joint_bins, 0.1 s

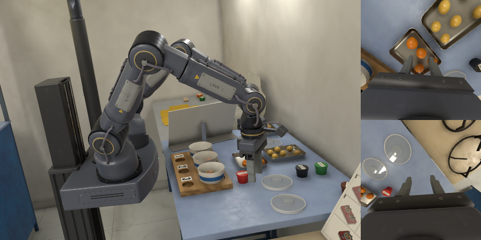R joints 12 32 2 90 -25 57 33, 502 -319 991, 1 1 -100, -50 -86 -1, 49. L joints -29 62 -25 72 3 54 63, 570 63 920, 0 0 -100, 76 -65 0, 41. Torso joints 576. Base. Camera 329 -1271 1472, -3 96 -29, 99 0 -11

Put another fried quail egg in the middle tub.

128 128 128 128 128 128 128 114 130 132 129 128 129 124 128 95 128 128 128 128
